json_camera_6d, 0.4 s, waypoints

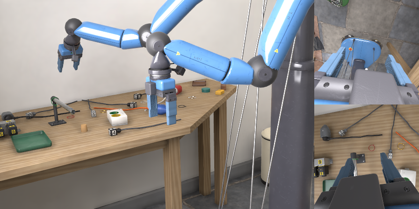R -400 -167 1858, -27 67 69, 85 -18 50, 62. L 15 37 1282, 5 96 27, -53 -20 83, 94. Base. Camera 573, -5 -96 -27
{"right": {"position": [-0.400, -0.167, 1.858], "rotation": [-0.462, -0.717, 0.522, 0.846, -0.180, 0.502], "gripper": 0.062}, "left": {"position": [0.015, 0.037, 1.282], "rotation": [-0.848, 0.181, -0.498, -0.527, -0.201, 0.826], "gripper": 0.094}, "base": [0.000, 0.000, 0.000]}

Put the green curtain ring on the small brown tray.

{"right": {"position": [-0.399, -0.167, 1.858], "rotation": [-0.462, -0.717, 0.522, 0.846, -0.179, 0.502], "gripper": 0.062}, "left": {"position": [0.016, 0.037, 1.282], "rotation": [-0.848, 0.180, -0.498, -0.527, -0.201, 0.826], "gripper": 0.094}, "base": [0.043, 0.014, -0.014]}
